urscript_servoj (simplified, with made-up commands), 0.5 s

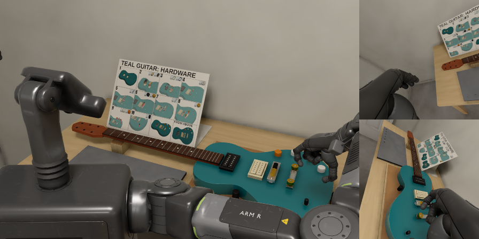R joints 76 126 -60 92 137 -85 -63, 202 -586 221, 3 2 -100, 81 59 4, 39, tips 15 9 115, 15 84 117, 7 43 75, -10 40 66, -22 39 59. L joints 138 51 -68 94 96 -115 46, 387 268 461, 1 -1 -100, -100 0 -1, 96, tips 15 12 123, 21 -106 124, 4 -106 125, -13 -107 122, -28 -104 102. Torso joints 226. Base. Camera -529 -263 817, 86 2 -51, 1 -100 -2
right: servoj([1.3226, 2.1976, -1.0438, 1.5972, 2.3975, -1.4901, -1.1027])
right: rq_move(151)
right: set_thumb([0.015, 0.009, 0.115])
right: set_index([0.015, 0.084, 0.117])
right: set_middle([0.007, 0.043, 0.075])
right: set_ring([-0.010, 0.040, 0.066])
right: set_little([-0.022, 0.039, 0.059])
left: servoj([2.4165, 0.8842, -1.1874, 1.6398, 1.6715, -2.0115, 0.7950])
left: rq_move(0)
left: set_thumb([0.015, 0.012, 0.123])
left: set_index([0.021, -0.106, 0.124])
left: set_middle([0.004, -0.106, 0.125])
left: set_ring([-0.013, -0.107, 0.122])
left: set_little([-0.028, -0.104, 0.102])
set_torso([0.226])
set_base([0.000, 0.000, 0.0000])

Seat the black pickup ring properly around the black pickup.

right: servoj([1.3133, 2.1782, -1.0454, 1.6465, 2.3844, -1.4262, -1.0465])
right: rq_move(145)
right: set_thumb([0.015, 0.007, 0.118])
right: set_index([0.015, 0.087, 0.121])
right: set_little([-0.021, 0.039, 0.059])
